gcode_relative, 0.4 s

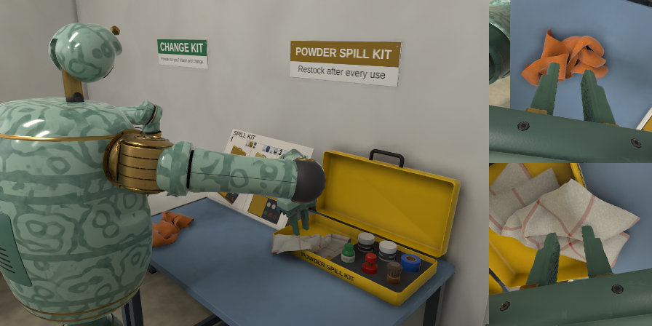R 533 -304 90, 18 -6 -98, -94 28 -19, 27. L 393 188 190, 0 0 -100, 99 -15 -1, 26. Base. Camera -406 -864 653, 73 60 -31, 63 -78 -2

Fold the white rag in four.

T1 G91 G1 X-51.3 Y20.6 Z-0.1 A2.3 B8.9 C-1.3 S26.6
